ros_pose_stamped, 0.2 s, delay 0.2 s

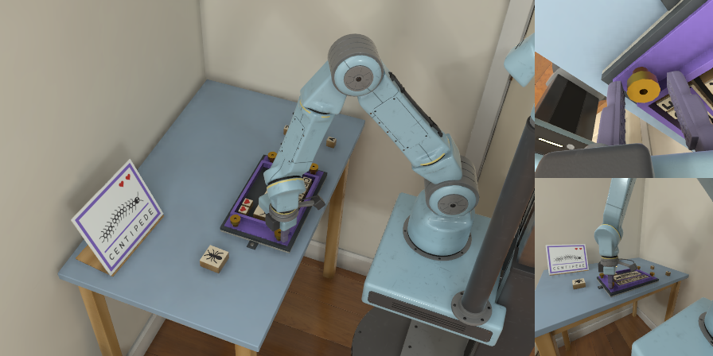R 406 160 48, 0 -1 -100, 85 -53 1, 36. Base. Camera 34 1140 1331, 27 -64 -72, -92 -39 0
pose: {position: {x: 0.4061, y: 0.1603, z: 0.0481}, orientation: {x: 0.874, y: 0.486, z: 0.000, w: 0.003}}
gripper: {position: 0.0355}
base: {forward: 0.0000, left: 0.0000, turn_left: 0.000}

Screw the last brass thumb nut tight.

pose: {position: {x: 0.4041, y: 0.1463, z: 0.0489}, orientation: {x: 0.585, y: 0.811, z: -0.003, w: 0.002}}
